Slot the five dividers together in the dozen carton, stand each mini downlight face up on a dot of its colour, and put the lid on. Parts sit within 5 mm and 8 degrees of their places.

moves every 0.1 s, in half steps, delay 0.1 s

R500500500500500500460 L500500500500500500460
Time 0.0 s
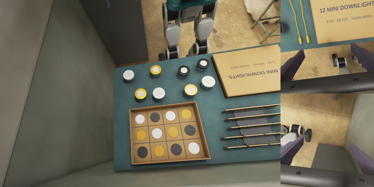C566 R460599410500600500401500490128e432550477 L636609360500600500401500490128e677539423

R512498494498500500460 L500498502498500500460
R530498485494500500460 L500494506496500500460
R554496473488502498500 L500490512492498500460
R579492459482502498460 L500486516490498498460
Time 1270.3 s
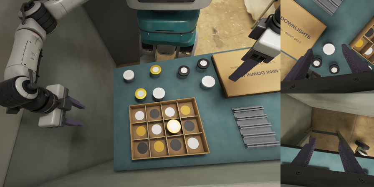C566 R416625279500600500491500600063e398566352 L566606310500600500436500423080e635546340

L486532510
L478552518
L470570525
L466586529e482504472
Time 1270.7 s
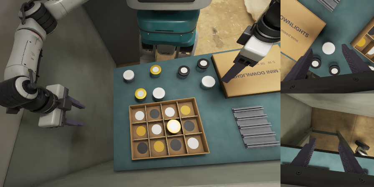C566 R416625279500600500491500600063e398566352 L563615313500600500436500423080e634547338

L464592529e475504464
L470586525e477510464
L480574518e477514468
L488556510
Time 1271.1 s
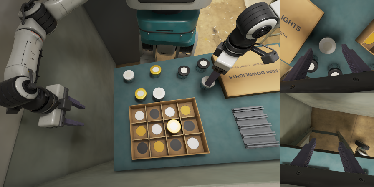C566 R416625279500600500491500600063e398566351 L556634319501600500436501423080e629548331

L494538504
L498520502
hold
hold
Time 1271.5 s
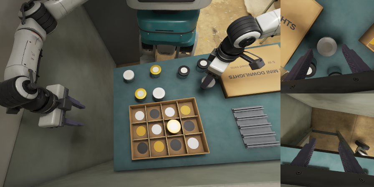C566 R416625279500600500491500600063e398566352 L555641320500600500436500423080e626550327

hold
hold
L506484494
L512468490
L518448486
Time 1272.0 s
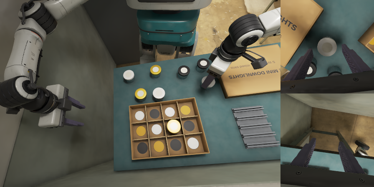C566 R416625279500600500491500600063e398566352 L556638319500600500436500423080e627550328

L524430482
L528414476
L530406473e521482536
L530412475
